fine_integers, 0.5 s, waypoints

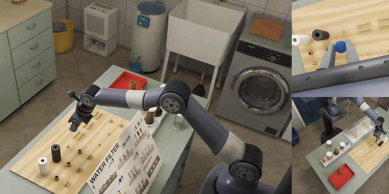R 766 70 178, 38 2 -92, 6 -100 0, 25. Base. Camera 155 884 1198, 27 -72 -64, -90 -43 10
76612,7042,17849,-30667,-938,-6128,2513,0,0,0

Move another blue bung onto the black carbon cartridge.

80695,14741,15188,-30225,-2832,-6355,0,-1,0,0
